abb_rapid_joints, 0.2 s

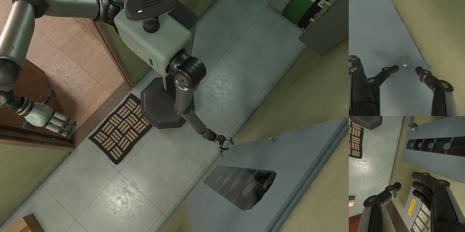R joints 135 14 -114 67 -49 67 62, 578 44 1452, -10 59 -80, -34 74 58, 24, tips 0 -22 144, 23 20 146, 0 20 146, -23 20 146. L joints 13 0 112 46 3 19 -135, 43 676 641, -28 82 -50, -87 1 49, 36, tips 0 28 145, 23 -100 132, 0 -26 146, -23 -100 132. Torso joints 868. Camera 409 425 2250, -16 -13 -98, -65 76 1
T_ROB_R: MoveAbsJ [134.8,14.1,-114.4,67.5,-48.8,67.5,62.0], vmax, fine, tool0;
T_ROB_R: g_MoveTo 23.7;
T_ROB_R: Set_thumb [0.0,-21.6,144.4];
T_ROB_R: Set_index [23.0,19.8,146.3];
T_ROB_R: Set_middle [0.0,19.8,146.3];
T_ROB_R: Set_ring [-23.0,19.8,146.3];
T_ROB_L: MoveAbsJ [12.6,0.1,111.6,45.9,2.9,18.8,-135.4], vmax, fine, tool0;
T_ROB_L: g_MoveTo 35.8;
T_ROB_L: Set_thumb [0.0,27.9,144.6];
T_ROB_L: Set_index [23.0,-99.6,131.9];
T_ROB_L: Set_middle [0.0,-25.6,146.3];
T_ROB_L: Set_ring [-23.0,-99.6,131.9];
Set_torso [868.3];

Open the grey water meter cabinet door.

T_ROB_R: g_MoveTo 24.1;
T_ROB_R: Set_thumb [0.0,-22.0,144.5];
T_ROB_R: Set_index [23.0,20.1,146.4];
T_ROB_R: Set_middle [0.0,20.1,146.4];
T_ROB_R: Set_ring [-23.0,20.1,146.4];
T_ROB_L: MoveAbsJ [9.6,6.8,111.4,34.1,3.0,23.0,-134.6], vmax, fine, tool0;
T_ROB_L: g_MoveTo 15.7;
T_ROB_L: Set_thumb [0.0,22.1,143.2];
T_ROB_L: Set_index [23.0,-101.0,130.0];
T_ROB_L: Set_middle [0.0,-16.2,143.4];
T_ROB_L: Set_ring [-23.0,-101.0,130.0];
